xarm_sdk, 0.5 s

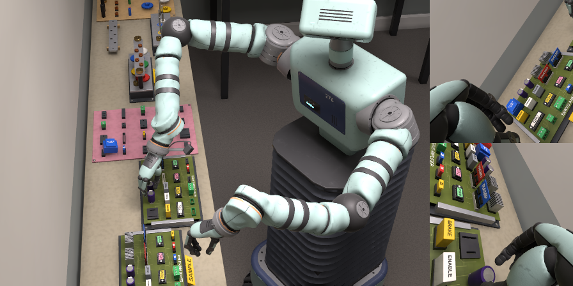R 604 -165 868, 1 -1 -100, 97 26 1, 15, tips 13 20 105, 13 59 106, 5 37 62. L 681 200 1024, 0 0 -100, -71 70 0, 10, tips 13 -28 105, 18 -51 105, 4 -51 106. Base. Camera 1195 930 2160, -45 -59 -67, -80 60 0
right.set_servo_cartesian([603.8, -165.3, 868.0, 179.3, 0.6, 105.1])
right.set_gripper_position(158)
right.move_thumb(12.7, 20.2, 104.6)
right.move_index(12.6, 58.8, 105.5)
right.move_middle(4.9, 36.7, 61.6)
left.set_servo_cartesian([680.5, 200.4, 1024.4, 180.0, 0.1, -134.7])
left.set_gripper_position(107)
left.move_thumb(12.8, -28.0, 104.7)
left.move_index(17.8, -50.6, 105.2)
left.move_middle(3.6, -51.0, 105.5)
base.move(0.0, 0.0, 0.0)

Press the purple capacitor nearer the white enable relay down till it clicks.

right.set_servo_cartesian([605.5, -164.7, 868.9, 180.1, -0.2, 105.1])
right.set_gripper_position(159)
right.move_thumb(12.9, 20.7, 104.7)
right.move_index(12.6, 57.7, 105.5)
right.move_middle(5.0, 36.7, 62.8)
left.set_servo_cartesian([680.7, 200.5, 1024.1, 179.9, 0.2, -134.7])
left.set_gripper_position(106)
left.move_index(17.7, -50.9, 105.8)
left.move_middle(3.6, -51.1, 105.6)
